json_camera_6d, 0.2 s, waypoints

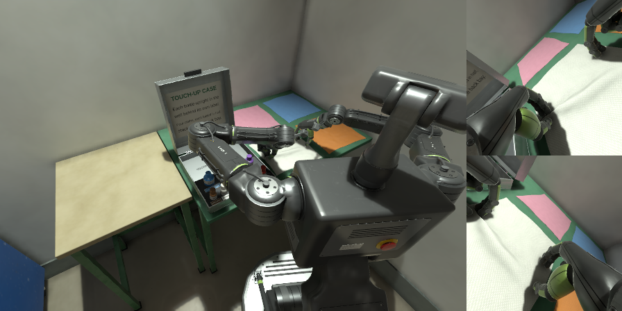R 334 -72 1078, -1 72 69, -65 -53 54, 37, tips 15 20 125, 23 73 126, 6 72 125, -10 40 66, -21 39 60. L 161 2 1004, 0 72 69, 36 65 -67, 8, tips 16 -37 122, 23 -59 124, 6 -61 124, -10 -40 59, -21 -40 53. Base. Camera 1497, -1 -73 -68
{"right": {"position": [0.334, -0.072, 1.078], "rotation": [-0.761, 0.441, -0.477, -0.649, -0.532, 0.544], "gripper": 0.037, "thumb": [0.015, 0.020, 0.125], "index": [0.023, 0.073, 0.126], "middle": [0.006, 0.072, 0.125], "ring": [-0.010, 0.040, 0.066], "little": [-0.021, 0.039, 0.060]}, "left": {"position": [0.161, 0.002, 1.004], "rotation": [0.935, -0.244, 0.259, 0.355, 0.650, -0.672], "gripper": 0.008, "thumb": [0.016, -0.037, 0.122], "index": [0.023, -0.059, 0.124], "middle": [0.006, -0.061, 0.124], "ring": [-0.010, -0.040, 0.059], "little": [-0.021, -0.040, 0.053]}, "base": [0.000, 0.000, 0.000]}

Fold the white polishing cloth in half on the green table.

{"right": {"position": [0.334, -0.070, 1.080], "rotation": [-0.761, 0.440, -0.477, -0.649, -0.533, 0.543], "gripper": 0.033, "thumb": [0.015, 0.024, 0.125], "index": [0.024, 0.072, 0.125], "middle": [0.006, 0.071, 0.125], "ring": [-0.010, 0.040, 0.066], "little": [-0.021, 0.039, 0.059]}, "left": {"position": [0.161, 0.003, 1.005], "rotation": [0.939, -0.238, 0.247, 0.343, 0.647, -0.681], "gripper": 0.038, "thumb": [0.015, -0.019, 0.125], "index": [0.024, -0.073, 0.125], "middle": [0.007, -0.074, 0.125], "ring": [-0.010, -0.040, 0.065], "little": [-0.021, -0.039, 0.060]}, "base": [0.000, 0.000, 0.000]}
